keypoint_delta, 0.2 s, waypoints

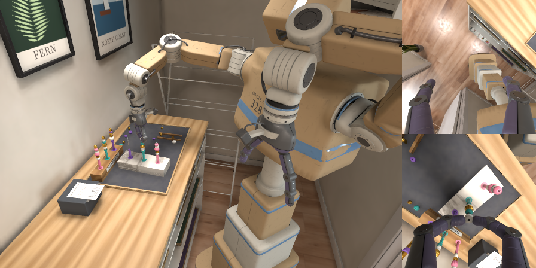R -244 641 925, 0 100 0, 52 0 -86, 11, tips 0 -14 130, 0 13 130. L 152 365 403, 0 100 0, -49 0 87, 126, tips 0 75 146, 0 -74 147. Base. Camera 806, 2 54 84, 100 -4 0

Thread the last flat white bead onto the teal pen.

R500505500506500491495500509t500502499i500497499 L500500500500500500500500500 B500500500
